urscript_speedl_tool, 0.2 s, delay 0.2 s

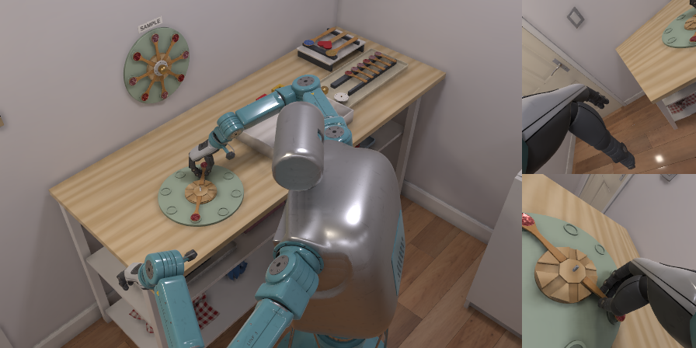R -222 1290 1384, 0 100 5, -100 0 0, 6, tips 15 36 124, 24 57 125, 7 56 125. L -304 1148 798, 0 100 0, 85 0 -53, 96, tips 15 12 123, 21 -106 124, 4 -106 125. Base. Camera 2120, -1 68 73, 100 2 0

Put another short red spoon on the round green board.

speedl(in_tool([-0.001, -0.001, 0.004, 0.00, 0.00, 0.00]), a=5) # right
rq_move(255) # right
set_thumb([0.000, 0.000, 0.000]) # right
set_index([0.000, 0.000, 0.000]) # right
set_middle([0.000, 0.000, 0.000]) # right
speedl(in_tool([0.000, 0.000, 0.000, 0.00, 0.00, 0.00]), a=5) # left
rq_move(0) # left
set_thumb([0.000, 0.000, 0.000]) # left
set_index([0.000, 0.000, 0.000]) # left
set_middle([0.000, 0.000, 0.000]) # left
set_base([0.000, 0.000, 0.00])
